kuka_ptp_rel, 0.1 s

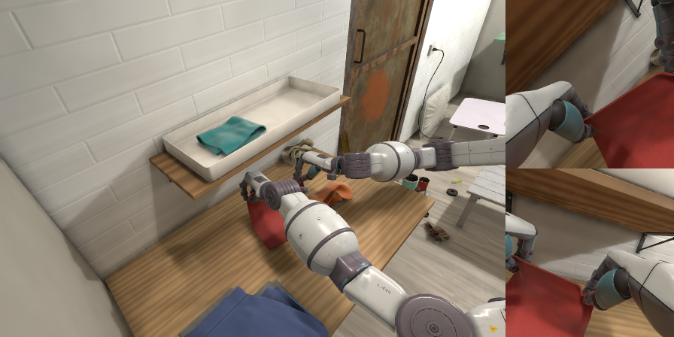R joints 79 32 -48 102 -3 -83 85, 909 -181 127, 52 3 -85, 70 -58 41, 0, tips 21 50 154, 30 63 155, 7 63 154. L joints 104 20 -71 63 53 -33 8, 1049 -32 130, 43 -12 -90, -70 58 -41, 0, tips 19 -48 154, 31 -61 154, 4 -62 154. Torso joints 373. Base. Camera 689 638 844, 36 -71 -61, -92 -37 -11

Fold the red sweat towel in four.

R: PTP_REL {A1 0.01, A2 -0.13, A3 -0.02, A4 -0.03, A5 -0.21, A6 -0.19, A7 0.10}
